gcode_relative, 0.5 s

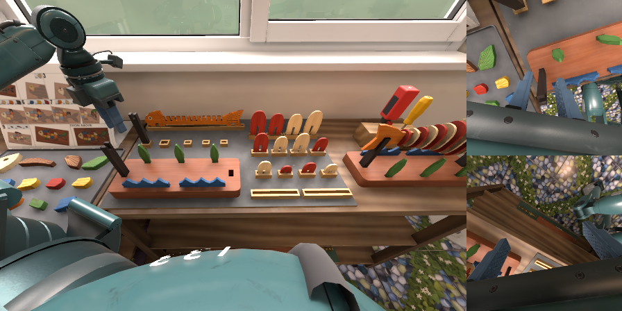R 312 -380 985, 1 0 -100, -94 35 -1, 110. L 334 462 911, -1 0 -100, -13 -99 0, 34. Base. Head 22 45. Camera 105 31 1173, 66 27 -71, 38 -93 0

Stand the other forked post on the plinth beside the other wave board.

T2 G91 G1 X44.6 Y1.1 Z-3.4 A0.0 B-0.2 C-19.5 S33.6
